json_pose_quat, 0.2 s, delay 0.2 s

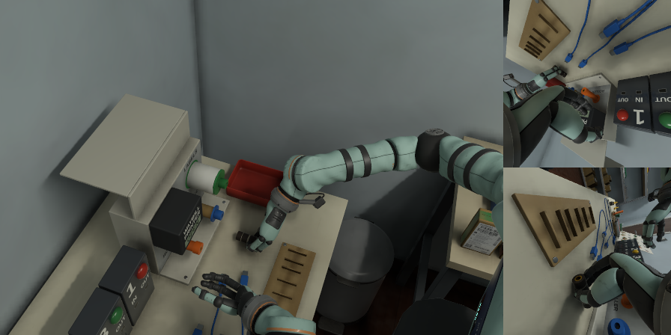R 530 -104 16, 45 10 -89, -22 97 0, 16, tips 13 25 104, 17 54 105, 3 53 105. L 512 110 164, 98 21 0, -16 73 67, 34, tips 13 -16 104, 18 -63 106, 4 -63 105. Base. Camera 245 416 968, 33 -56 -76, -84 -54 3
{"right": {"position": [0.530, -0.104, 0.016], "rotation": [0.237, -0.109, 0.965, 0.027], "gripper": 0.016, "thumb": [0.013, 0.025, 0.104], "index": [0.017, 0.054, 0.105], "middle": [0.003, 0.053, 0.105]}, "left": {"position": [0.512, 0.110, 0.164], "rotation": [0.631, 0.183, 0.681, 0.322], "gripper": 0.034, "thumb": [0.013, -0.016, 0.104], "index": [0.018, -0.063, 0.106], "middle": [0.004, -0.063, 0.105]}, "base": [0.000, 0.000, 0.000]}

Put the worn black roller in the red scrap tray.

{"right": {"position": [0.530, -0.104, 0.031], "gripper": 0.001, "thumb": [0.015, 0.040, 0.099], "index": [0.017, 0.042, 0.101], "middle": [0.003, 0.046, 0.103]}, "left": {"position": [0.512, 0.111, 0.164], "rotation": [0.631, 0.183, 0.682, 0.321]}}
